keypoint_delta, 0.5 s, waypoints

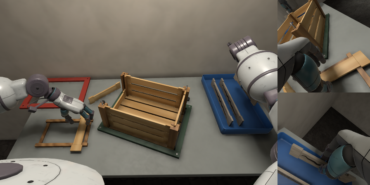R 523 623 658, -1 100 0, 100 1 4, 3, tips 21 45 153, 29 67 155, 6 69 154. L -314 698 510, 0 100 0, -100 0 0, 58, tips 22 -19 153, 29 -97 155, 5 -97 155. Base. Camera 764, -2 71 71, 100 3 0

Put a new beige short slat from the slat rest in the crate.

R510533502505501501496501499t502518494i500487495m500496498 L500500500505500500496500500t500500500i500500500m500500500 B500500500
